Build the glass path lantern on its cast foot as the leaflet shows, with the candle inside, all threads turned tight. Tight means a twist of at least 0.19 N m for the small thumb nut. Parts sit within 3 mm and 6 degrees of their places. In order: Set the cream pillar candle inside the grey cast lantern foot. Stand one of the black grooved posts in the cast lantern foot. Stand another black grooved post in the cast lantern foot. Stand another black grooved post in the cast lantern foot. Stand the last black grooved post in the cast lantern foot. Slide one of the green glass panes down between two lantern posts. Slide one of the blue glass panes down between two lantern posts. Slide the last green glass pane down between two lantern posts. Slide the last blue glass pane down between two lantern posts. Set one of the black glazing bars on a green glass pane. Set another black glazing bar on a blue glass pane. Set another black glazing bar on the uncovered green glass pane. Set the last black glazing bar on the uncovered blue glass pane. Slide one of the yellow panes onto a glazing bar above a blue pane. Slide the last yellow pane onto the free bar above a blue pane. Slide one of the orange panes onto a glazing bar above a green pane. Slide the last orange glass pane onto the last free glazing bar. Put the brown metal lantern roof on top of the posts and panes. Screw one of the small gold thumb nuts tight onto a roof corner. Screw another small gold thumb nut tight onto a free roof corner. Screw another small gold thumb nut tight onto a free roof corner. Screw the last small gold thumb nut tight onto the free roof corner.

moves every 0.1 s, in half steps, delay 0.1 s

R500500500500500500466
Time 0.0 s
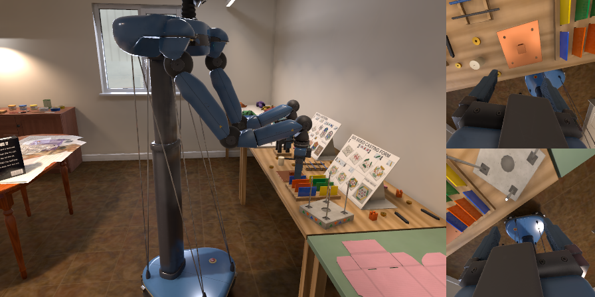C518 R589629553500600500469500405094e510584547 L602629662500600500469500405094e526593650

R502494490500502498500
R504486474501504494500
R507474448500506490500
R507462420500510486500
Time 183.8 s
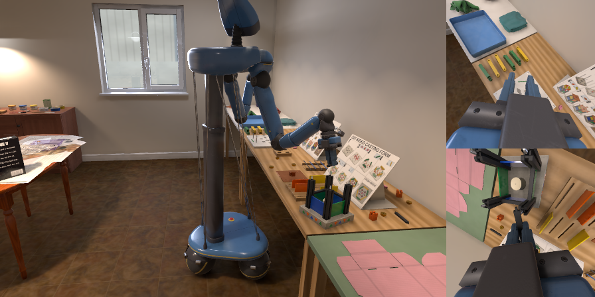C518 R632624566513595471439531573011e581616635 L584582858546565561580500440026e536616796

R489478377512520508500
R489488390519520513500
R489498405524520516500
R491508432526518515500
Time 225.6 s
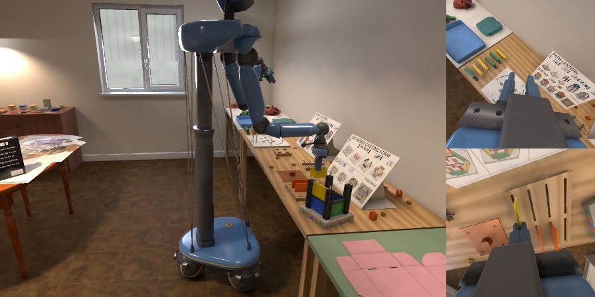C518 R634653622501600500502500400003e555593637 L598552825557565551567500426026e540586773

R500418412500546497500
R499426403498544499500
R500432399498544499500
R500434396498544499500
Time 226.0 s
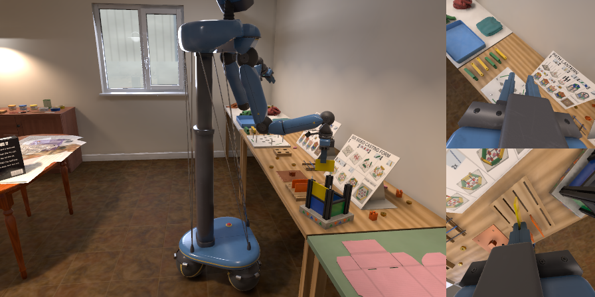C518 R634634604504600499468501405003e558591631 L598552825557565551567500426026e540586773

R500438393497542497500
R498440392497542497500
R498444392498544499500
R498448392497546497500
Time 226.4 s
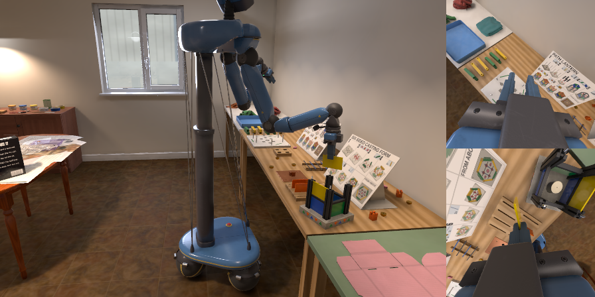C518 R634619577505600497435501424003e566587621 L598552825557565551567500426026e540586773

R499460401497544497500
R499474416496542499500
R499496442497532500500
R498514467498522499500
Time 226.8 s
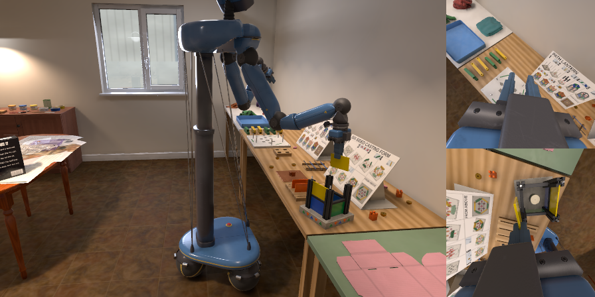C518 R634611557504600493414500450003e572580609 L598552825557565551567500426026e540586773

R500524487498512499500
R501526498
R500516503
R499506502
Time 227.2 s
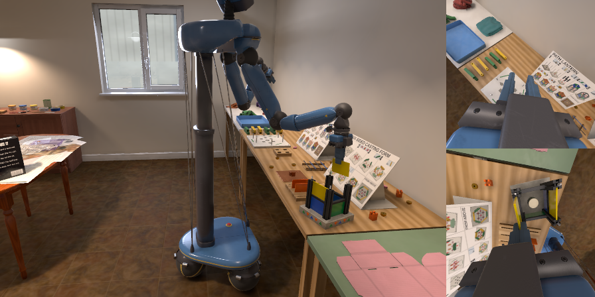C518 R634617554504600493410500456003e573579608 L598552825557565551567500426026e540586773

hold
hold
hold
R500508500
R502518501
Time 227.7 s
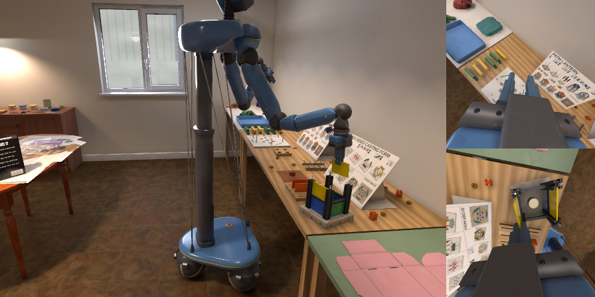C518 R634617554504600492410500456003e572580608 L598552825557565551567500426026e540586773

R502522501
R500522500
R500520500
R500516500
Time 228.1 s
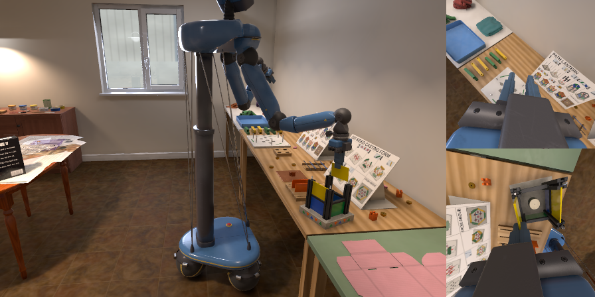C518 R634622554504600493410500456003e572580609 L598552825557565551567500426026e540586773

R497510503
R497506503502498501500
R500506500506498502500
R501508496509500505500
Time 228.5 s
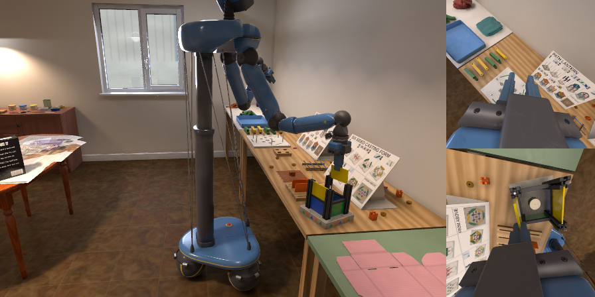C518 R634625554503600493410500456003e571581609 L598552825557565551567500426026e540586773

R502512494509502505500
R501514496507500504500
R501508498
hold
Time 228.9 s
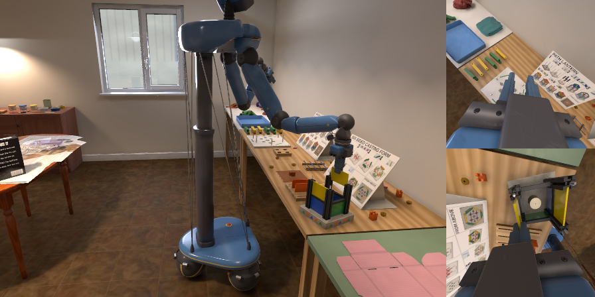C518 R634628553500600500410500455003e574578606 L598552825557565551567500426026e540586773

hold
hold
R500516500
R498534499
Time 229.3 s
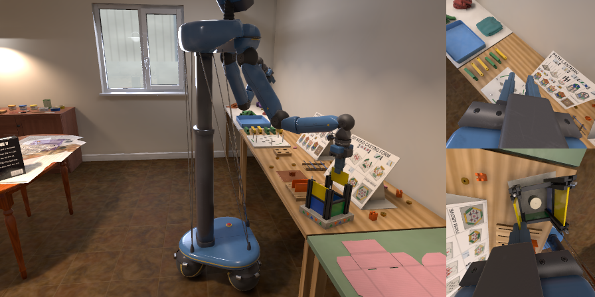C518 R634628554500600500410500455003e574578606 L598552825557565551567500426026e540586773

R498546499
R500548500
R500536500
R500522500
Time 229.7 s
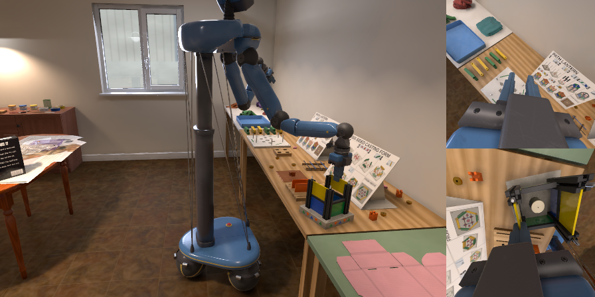C518 R634638553500600500410500455003e573578606 L598552825557565551567500426026e540586773

R500510500
hold
hold
R500500500500500500523
hold
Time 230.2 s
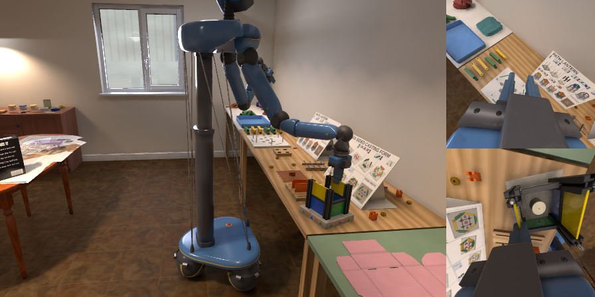C518 R634640553500600500410500455003e574578606 L598552825557565551567500426026e540586773

hold
hold
hold
hold
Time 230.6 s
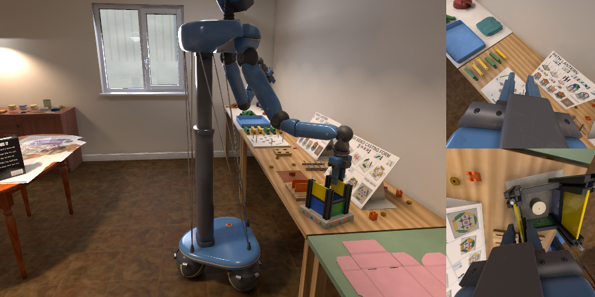C518 R634640553500600500410500455026e574578606 L598552825557565551567500426026e540586773

hold
hold
R500482500
R500462500
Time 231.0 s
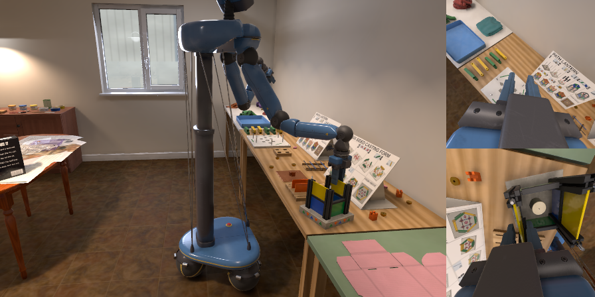C518 R634640553500600500410500455026e574578606 L598552825557565551567500426026e540586773

R499446502
R496438505502494501500
R489448517502480501500
R478464536500468500500
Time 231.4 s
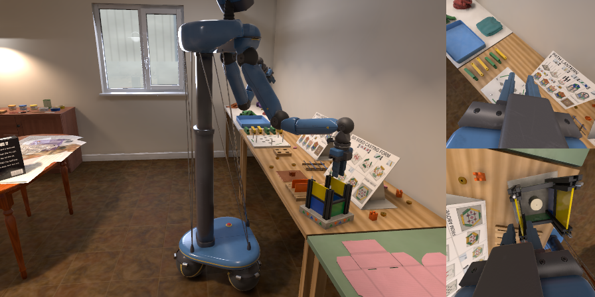C518 R634629554500600500411500454026e573578606 L598552825557565551567500426026e540586773

R462482565500456500500
R449496587500446500500
R440508601500444500500
R437518604500444500500
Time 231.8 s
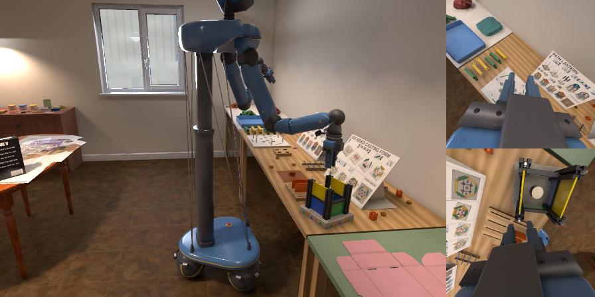C518 R628624564500600500427500432026e565586615 L598552825557565551567500426026e540586773

R440532601502440501500
R443548593502438501500
R455568577502438501500
R467582556502440501500
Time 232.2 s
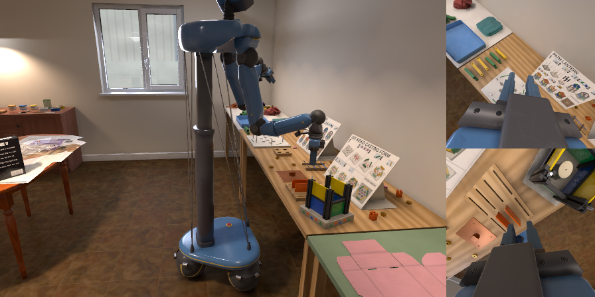C518 R613631589501600500470500405026e548594631 L598552826557565551567500426026e540586773

R480588533500450500500
R492586516500462500500
R498564506500478500500
R499538502
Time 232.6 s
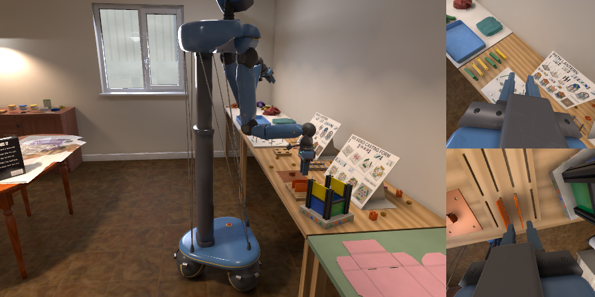C518 R608650598500600500508500400026e539595637 L598552825557565551567500426026e540586773

R498518499
hold
R500498500
hold
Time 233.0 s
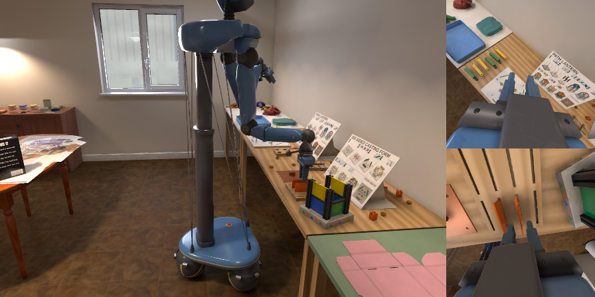C518 R608656598500600500511500401026e539595638 L598552825557565551567500426026e540586773

hold
hold
R500510500
R502522501
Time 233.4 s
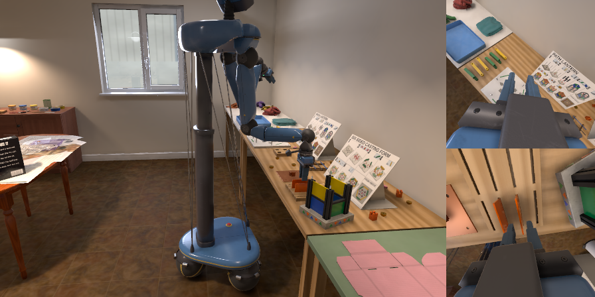C518 R608656598500600500511500401026e539595638 L598552825557565551567500426026e540586773

R502534501
R500540500
R500532500
R500520500500500500474
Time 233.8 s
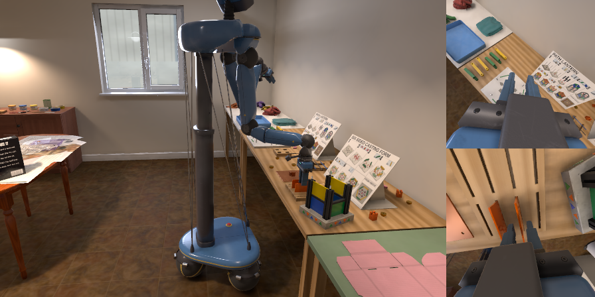C518 R608664598500600500511500401026e539595637 L598552825557565551567500426026e540586773

R500510500
R500504500
hold
hold
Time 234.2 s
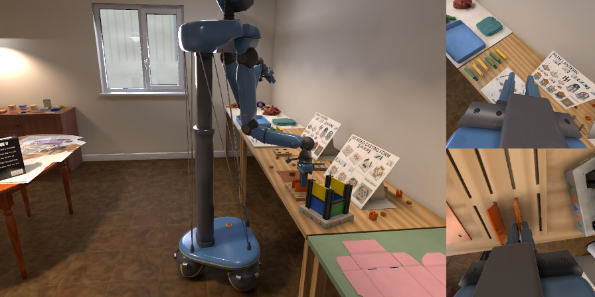C518 R608666598500600500511500401004e539595637 L598552825557565551567500426026e540586773

hold
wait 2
R500482500
R500462500
R500438497500498500500
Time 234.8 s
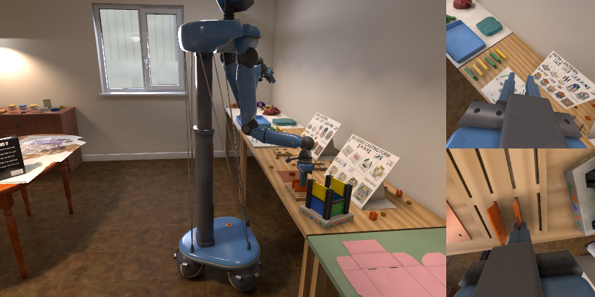C518 R608664598500600500511500401003e539595637 L598552825557565551567500426026e540586773

R501416493500494500500
R505400481501492498500
R508394468500490497500
R514398452500488497500
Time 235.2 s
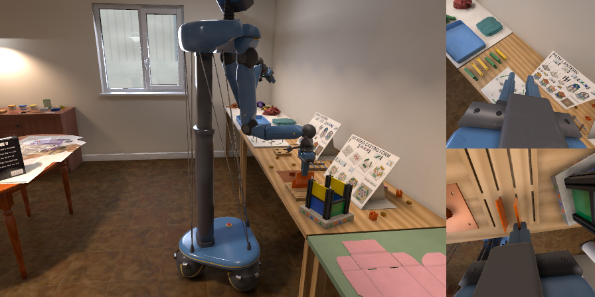C518 R609647596501600500515500401003e540595637 L598552825557565551567500426026e540586773

R518406437500488497500
R524416421496490492500
R527426411492490488500
R528436406490490487500
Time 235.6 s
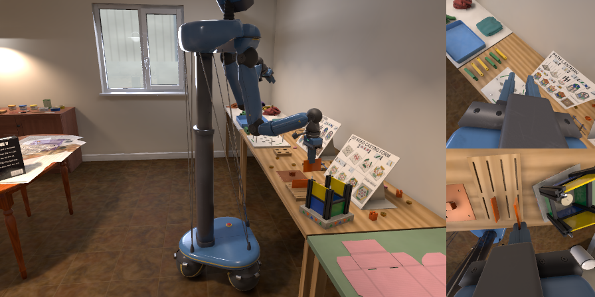C518 R613625582506600499524498403003e549593628 L598552825557565551567500426026e540586773

R529444402490490490500
R529450399494490495500
R529456396498490499500
R529464396505488504500
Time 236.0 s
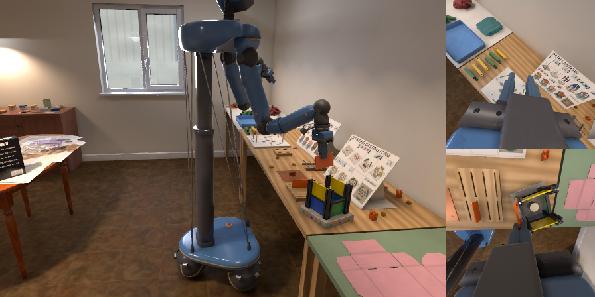C518 R619612561513599494531491405003e560587615 L598552825557565551567500426026e540586773

R526472400508488506500
R523488413509488508500
R518508432508490506500
R510528456503492503500
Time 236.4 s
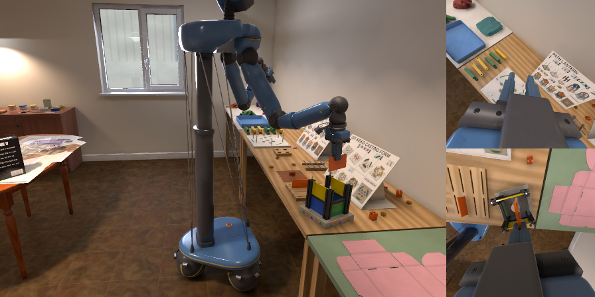C518 R625607539509600502540498408003e571574596 L598552825557565551567500426026e540586773

R505542478501494498500
R502542494
R500532500
R500516500
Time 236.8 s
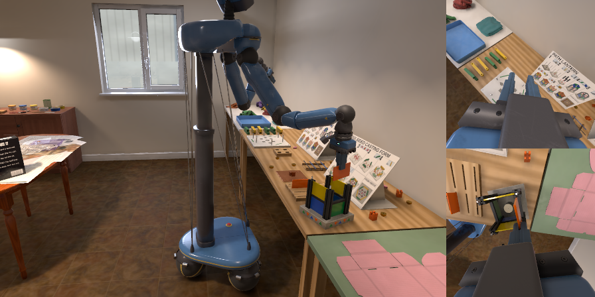C518 R627615532508600504544500410003e573570591 L598552825557565551567500426026e540586773

R500504500
hold
hold
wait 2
R500510503
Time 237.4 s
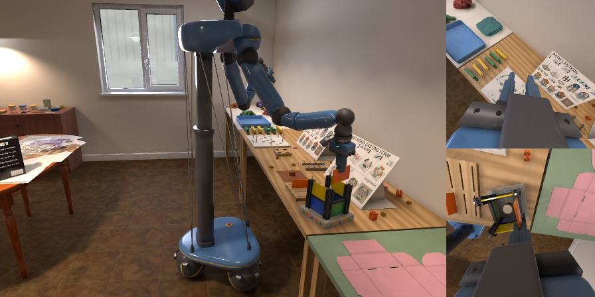C518 R627617532508600504544500410003e572570591 L598552825557565551567500426026e540586773

R500522503499498502500
R499524502
R499522502500500500500
R497520500
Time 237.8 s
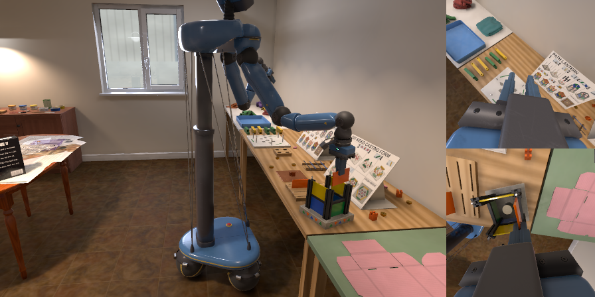C518 R627621532507600504545500411003e572571592 L598552825557565551567500426026e540586773

R498518499
R497512497
R497504497499500502500
R500504500496500507500
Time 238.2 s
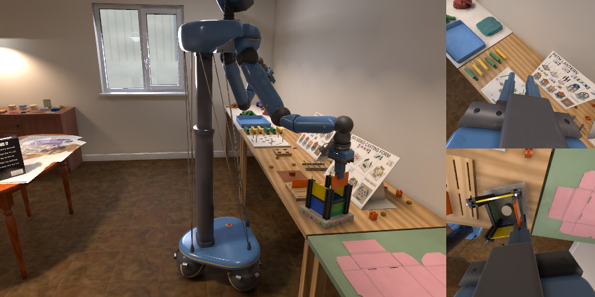C518 R626625532507600504545500410003e572571592 L598552825557565551567500426026e540586773

R505508504494500511500
R505512504495500509500
R503514503498500506500
R502510501497500503500
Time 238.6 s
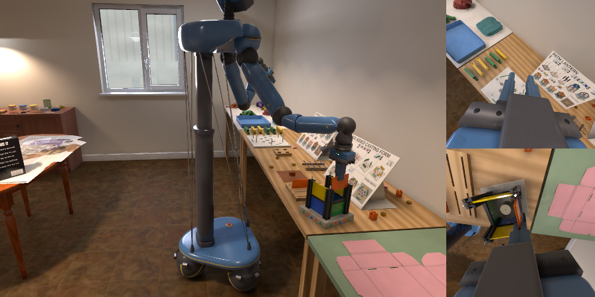C518 R627627533501600501545500410003e574570593 L598552825557565551567500426026e540586773

R500502500499500502500
hold
hold
R500516500
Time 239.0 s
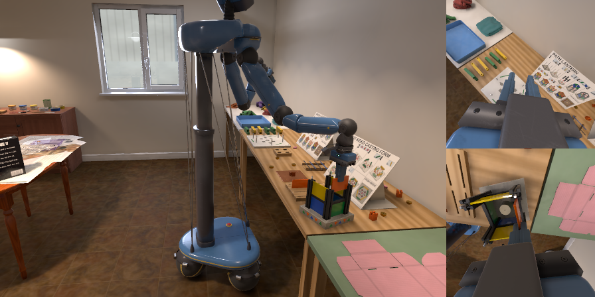C518 R627628533499600500545500410003e575570593 L598552825557565551567500426026e540586773

R500534500
R500544500
R500546500
R500536500
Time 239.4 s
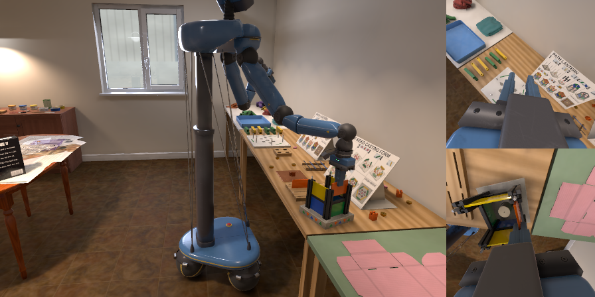C518 R627635533499600500545500410003e575569593 L598552825557565551567500426026e540586773

R500524500
hold
R499502502
hold
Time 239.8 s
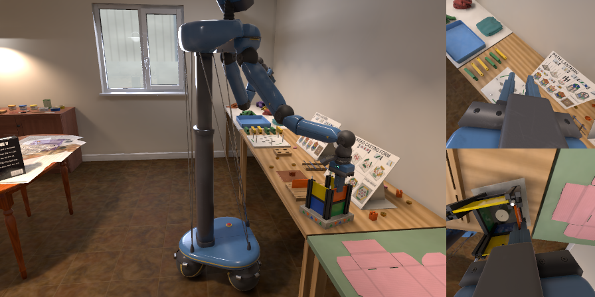C518 R627640533500600500545500410003e576569592 L598552825557565551567500426026e540586773

hold
R500502500500500500523
hold
hold
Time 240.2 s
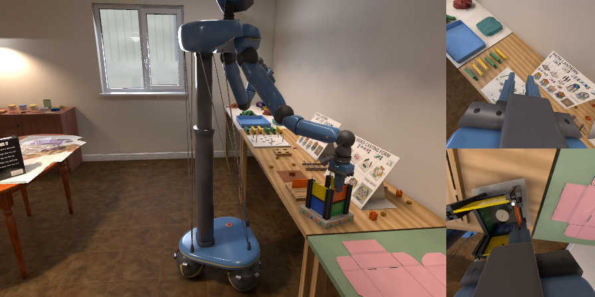C518 R627640533500600500545500410003e575569592 L598552825557565551567500426026e540586773

hold
R500500500
hold
hold
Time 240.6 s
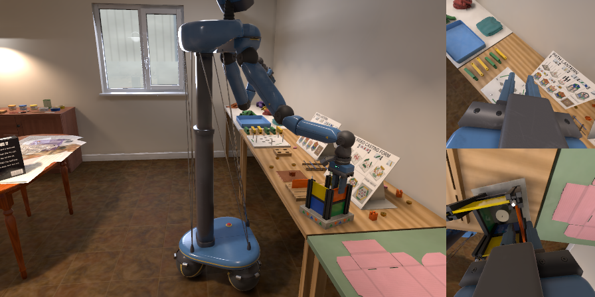C518 R627641533500600500545500410026e575569592 L598552825557565551567500426026e540586773

hold
R500482500
R500464500
R500450500
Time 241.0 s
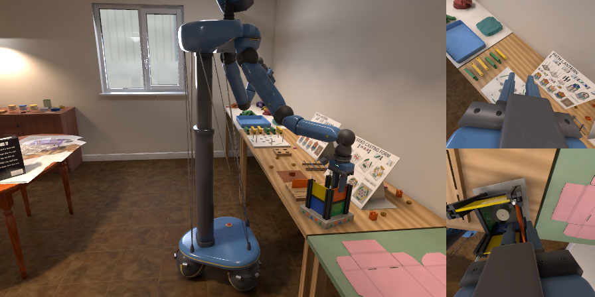C518 R627638533500600500545500410026e575569593 L598552825557565551567500426026e540586773

R499444502
R494452516500504500500
R489468538502506501500
R482484566502510501500
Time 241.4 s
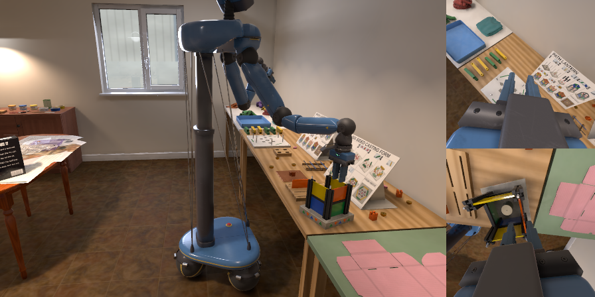C518 R627627535500600500543500410026e574571595 L598552825557565551567500426026e540586773

R476496592500512500500
R472508606500512500500
R468514614502512501500
R468518617502512501500
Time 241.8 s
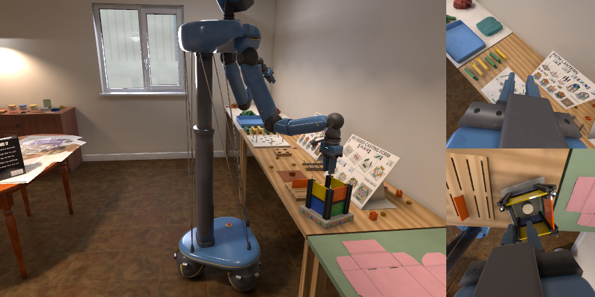C518 R622626552500600499536499407026e566583608 L598552825557565551567500426026e540586773

R470522615500512500500
R468526614500512500500
R469530612503512500500
R471534611503514500500
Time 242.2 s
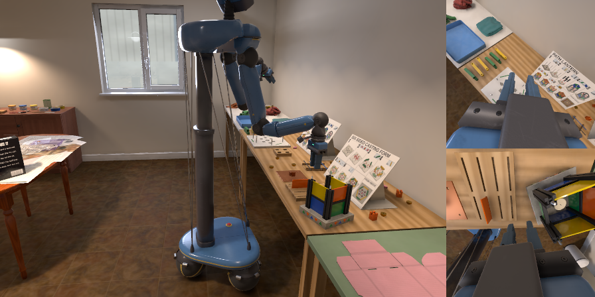C518 R614632581500600499526499403026e553592626 L598552825557565551567500426026e540586773

R470540608502514501500
R472552599500512500500
R477562585501512498500
R484566557503512500500
